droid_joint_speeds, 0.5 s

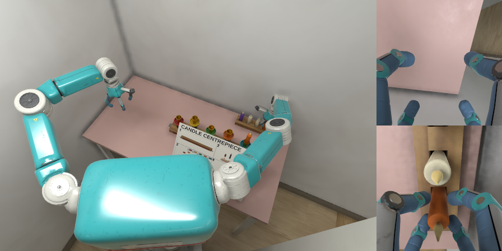R joints 60 63 -89 36 115 -65 55, 487 -623 76, 0 1 -100, 26 -97 -1, 30, tips 0 -22 123, 22 0 123, 0 21 123, -19 0 124. L joints 101 49 -86 86 -73 85 -101, 504 170 334, 1 0 -100, -92 -39 -1, 78, tips 0 45 123, 45 0 123, 0 -45 123, -45 0 123. Torso joints 548. Base. Camera -198 -112 1177, 54 -4 -84, -7 -100 0

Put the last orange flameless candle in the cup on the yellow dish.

[0.00, 0.00, 0.00, 0.01, 0.00, 0.01, 0.00, 0.97, 0.000, 0.012, 0.001, -0.004, 0.000, 0.000, 0.000, -0.016, -0.001, 0.006, 0.000, 0.000, 0.00, 0.00, 0.00, 0.00, 0.00, 0.00, 0.00, 0.38, 0.000, 0.000, 0.000, 0.000, 0.000, 0.000, 0.000, 0.000, 0.000, 0.000, 0.000, 0.000, 0.000, 0.000, 0.000, 0.000]
